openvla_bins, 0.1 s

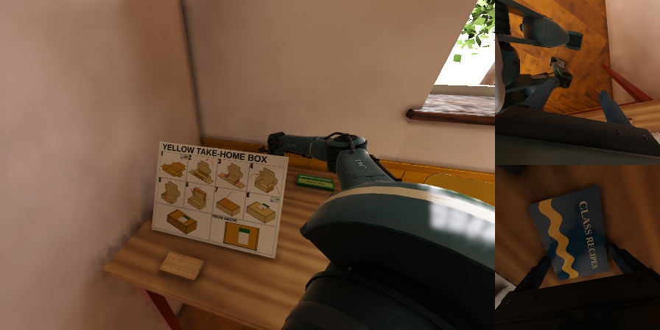R 115 79 817, -1 84 55, 62 -43 66, 110. L -156 339 215, 1 84 54, -73 -36 58, 86. Base. Head -45 33. Camera 522, 0 -84 -54

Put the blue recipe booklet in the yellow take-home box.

128 128 128 128 128 128 208 128 128 128 128 128 128 198 128 128 128 128 128
